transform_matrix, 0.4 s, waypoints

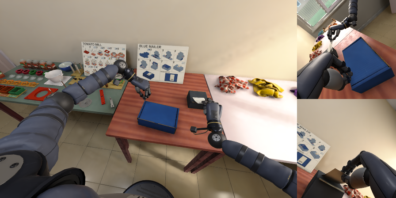R 628 -180 128, 88 11 -47, 47 5 88, 0, tips 15 41 124, 24 51 126, 7 52 125, -10 41 57, -22 41 52. L 563 172 140, 0 -14 -99, 0 99 -14, 0, tips 13 -41 123, 23 -49 125, 6 -50 126, -10 -41 60, -21 -40 54. Base. Camera 126 22 616, 66 19 -73, 28 -96 0
right matrix: -0.116 0.469 0.876 0.628 0.993 0.048 0.106 -0.180 0.008 0.882 -0.471 0.128; gripper: 0.000; thumb: 0.015 0.041 0.124; index: 0.024 0.051 0.126; middle: 0.007 0.052 0.125; ring: -0.010 0.041 0.057; little: -0.022 0.041 0.052
left matrix: -1.000 0.002 -0.002 0.563 0.002 0.990 -0.144 0.172 0.002 -0.144 -0.990 0.140; gripper: 0.000; thumb: 0.013 -0.041 0.123; index: 0.023 -0.049 0.125; middle: 0.006 -0.050 0.126; ring: -0.010 -0.041 0.060; little: -0.021 -0.040 0.054
base: 0.000 0.000 0.000

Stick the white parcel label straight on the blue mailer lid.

right matrix: -0.088 0.471 0.878 0.589 0.996 0.034 0.081 -0.123 0.009 0.881 -0.472 0.171; thumb: 0.016 0.054 0.119; index: 0.021 0.042 0.122; middle: 0.006 0.045 0.121; ring: -0.011 0.042 0.056; little: -0.021 0.041 0.051
left matrix: -1.000 0.002 -0.002 0.564 0.002 0.990 -0.144 0.172 0.002 -0.144 -0.990 0.139; thumb: 0.013 -0.043 0.123; index: 0.023 -0.048 0.124; middle: 0.006 -0.048 0.125
